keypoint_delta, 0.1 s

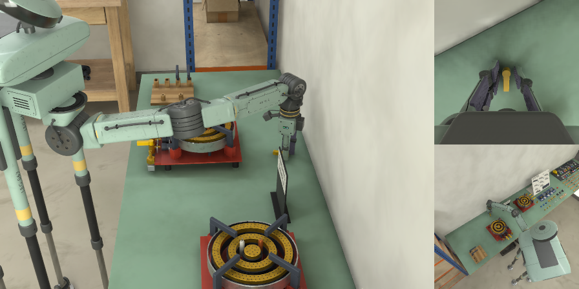R 218 986 1426, 0 100 0, -35 0 -94, 30. Base. Camera 1005, -1 56 83, 100 1 0

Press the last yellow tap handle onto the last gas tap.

R500501500490500472510500527 B500500500
